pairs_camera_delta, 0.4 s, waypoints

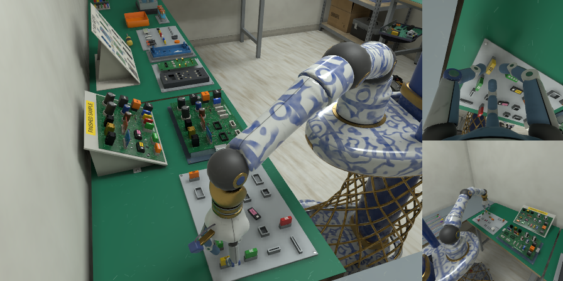R 34 249 725, 2 79 61, -29 -58 76, 29, tips 0 -22 146, 19 11 147, -20 11 146. Base. Camera 697, -2 -79 -62

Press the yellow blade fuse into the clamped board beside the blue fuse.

position x=+0 y=+16 z=+12 grip=-10 thumb thumb_x=+0 thumb_y=+5 thumb_z=+0 index index_x=-4 index_y=-3 index_z=+0 middle middle_x=+4 middle_y=-2 middle_z=+0 | base forward=+0 left=+0 turn_left=+0.0
